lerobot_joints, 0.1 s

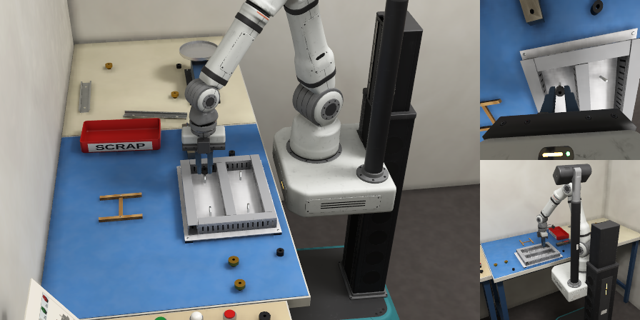R joints -26 10 130 0 40 119, 396 166 907, 0 0 -100, -100 6 0, 17. Torso joints 431. Base. Camera 469 1637 1959, -9 -82 -57, -99 11 0
{"j1.pos": -26.2, "j2.pos": 10.0, "j3.pos": 129.8, "j4.pos": 0.2, "j5.pos": 40.1, "j6.pos": 119.5, "grip.pos": 15, "t1.pos": 430.8, "forward.pos": 0.0, "left.pos": 0.0, "turn_left.pos": 0.0}

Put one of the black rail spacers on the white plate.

{"j1.pos": -26.2, "j2.pos": 10.4, "j3.pos": 130.0, "j4.pos": 0.2, "j5.pos": 39.6, "j6.pos": 119.5, "grip.pos": 0, "t1.pos": 430.8, "forward.pos": 0.0, "left.pos": 0.0, "turn_left.pos": 0.0}
